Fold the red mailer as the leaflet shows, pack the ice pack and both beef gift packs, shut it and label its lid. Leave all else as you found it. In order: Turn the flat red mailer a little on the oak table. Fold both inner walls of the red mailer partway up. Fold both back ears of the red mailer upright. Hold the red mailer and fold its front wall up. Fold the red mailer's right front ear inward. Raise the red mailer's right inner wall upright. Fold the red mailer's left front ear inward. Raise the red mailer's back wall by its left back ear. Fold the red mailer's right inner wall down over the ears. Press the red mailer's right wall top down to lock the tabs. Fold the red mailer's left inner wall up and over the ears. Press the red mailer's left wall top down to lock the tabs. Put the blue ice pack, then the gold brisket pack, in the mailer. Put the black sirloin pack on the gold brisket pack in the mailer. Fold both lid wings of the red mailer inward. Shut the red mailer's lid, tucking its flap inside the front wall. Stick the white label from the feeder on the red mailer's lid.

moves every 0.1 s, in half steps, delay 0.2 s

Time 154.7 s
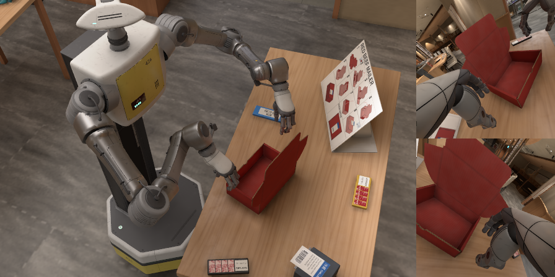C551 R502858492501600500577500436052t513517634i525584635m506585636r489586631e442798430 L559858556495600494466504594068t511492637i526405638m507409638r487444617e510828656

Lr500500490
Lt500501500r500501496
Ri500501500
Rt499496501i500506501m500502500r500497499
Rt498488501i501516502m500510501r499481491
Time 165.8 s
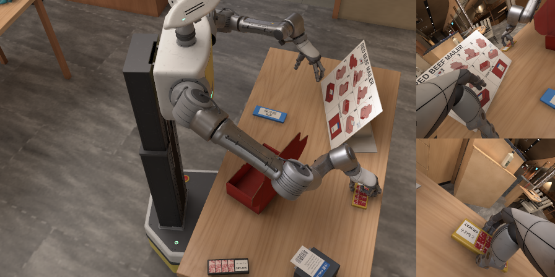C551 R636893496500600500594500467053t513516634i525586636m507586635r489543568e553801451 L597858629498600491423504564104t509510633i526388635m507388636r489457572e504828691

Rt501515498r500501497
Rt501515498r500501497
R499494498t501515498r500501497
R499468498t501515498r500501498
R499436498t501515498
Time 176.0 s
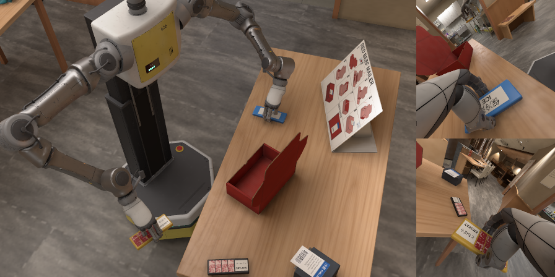C551 R435856440506600494561492421053t513516634i526585635m507585635r489547560e347755472 L555893602500600500540500591053t513485634i526416635m507416635r489455561e526828699

Rt501515498 Lt501485498
Rt501515498 Lt500485498
Rt501515498 Lt500485498
Rt501515498 L500480503t500485498
Rt500515498 L500448503t500485498
Rt500515498 L499426498t500485498
Rt500515498 L497420492t500485498
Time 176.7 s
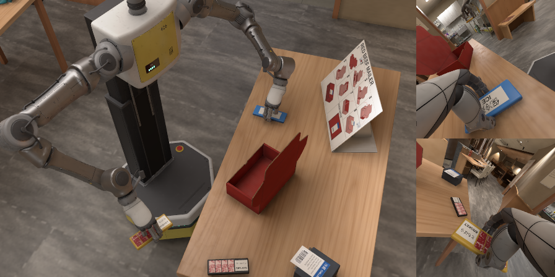C551 R436856440506600495561492421053t513516634i526585635m507585635r489547560e347755472 L556892602500600500540500591053t513485634i526416635m507416635r489453560e526827699

Rt500515498 L493426476500492500500t500485498
Rt500515498 L490436458500480500500t500485498
Rt500515498 L485446437500470500500t500485498m500507498e505530462
Rt500515498 L480452421500466500500t500485498
Rt500515498 L478454410498462501500t500485498
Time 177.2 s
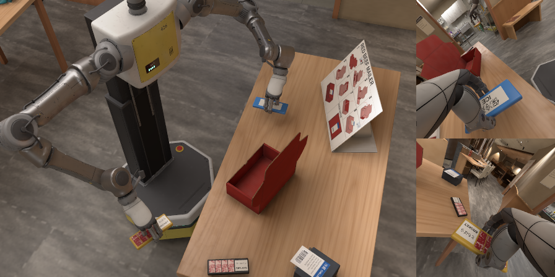C551 R435856440506600494561492421053t513516634i526585635m507585635r489547560e347755472 L554873597500600500534500594053t513485634i526416635m507416635r489453560e531822700

Rt500515498 L476456409498460501500t500485498
Rt500515498 L475460410500462500500t500485498
Rt500515498 L475464410499462498500t500485498e497554396
Rt500515498 L478474410499462498500t500485498e488552390
Rt500515498 L478482410500462500500t500485498e486546387
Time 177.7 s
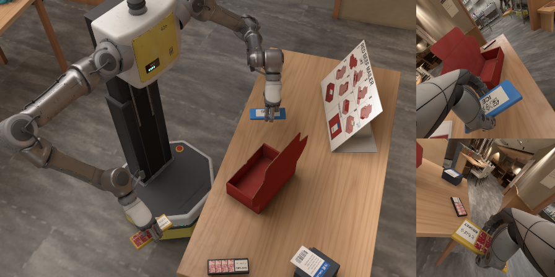C551 R436856440506600494561492421053t513516634i526585635m507585635r489547560e347755472 L549861573500600501499499600053t513485634i526416635m507416635r489453560e532834680

Rt500515498 L478492410500462500500t500485498
Rt500515498 L476500411499462498500t500485498
Rt500515498 L476508411499462498500t500485498
Rt500515498 L476516411499462498500t500485498
Rt500515498 L476522411499462498500t500485498
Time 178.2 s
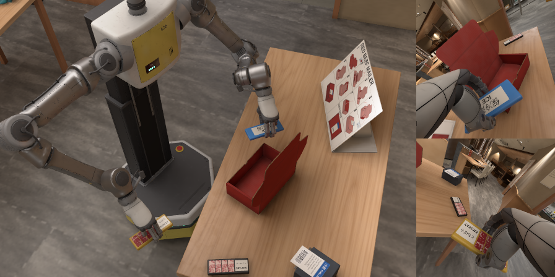C551 R435856440506600495561492421053t513516634i526585635m507585635r489547560e347755472 L543857548500600500464500593053t513485634i526416635m507416635r489453560e528846650

Rt500515498 L478526410500462500500t500485498
Rt500515498 L477530413500462500500t500485498e475494407
Rt500515498 L477530413499464498500t500485498e505474418
Rt500515498 L485520437499472498500t500485498e516472440
Rt500515498 L494510475t499485498e509484471
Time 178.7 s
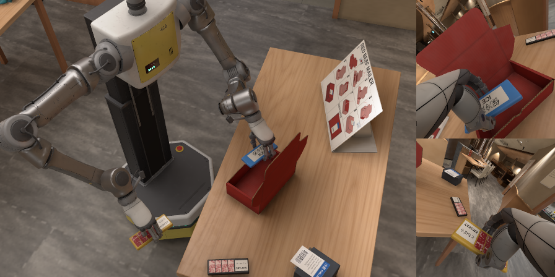C551 R435856440506600495561492421053t513516634i526585635m507585635r489547560e347755472 L536863523499600500433499574053t513485634i526416635m507416635r489453560e518849622

Rt500515498 Lt499485498
Rt500515498i500493500 Lt499485498
Rt500515498 L501498504t499485498
Rt500515498 Lt499485498
Rt500515498 Lt499485498
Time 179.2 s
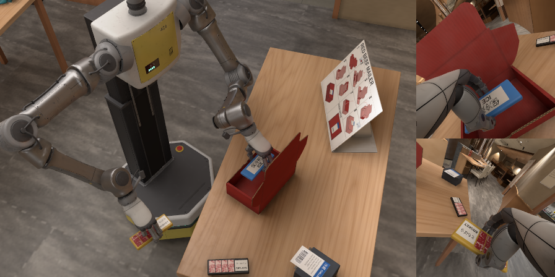C551 R435856440506600494561492421053t513516634i526585635m507585635r489547560e347755472 L534866514500600500424500565053t513485634i526416635m507416635r489453560e520846615

Rt500515498 L501498502t499485498
Rt500515498 Lt499485498
Rt500515498 Lt499485498
Rt500515498 Lt499485498
Rt500515498i499493499 Lt499485498
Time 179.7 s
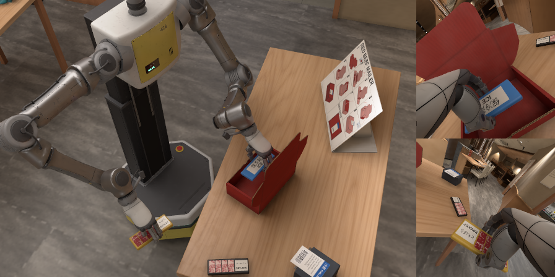C551 R435856440506600495561492421053t513516634i526585636m507585635r489547560e347755472 L535866514500600500424500565053t513485634i526416635m507416635r489453560e520846614

Rt500515498 L503506500t499485498e508496497
Rt501515498 L513536491t499485498e524486503
Rt501515498 L521564485t499485498e520488503
Rt501515498 L516574491t499485498e501500504
Rt501515498 L504570499t499485498e487510507
Rt501515498 L500562503t499485498e486512508
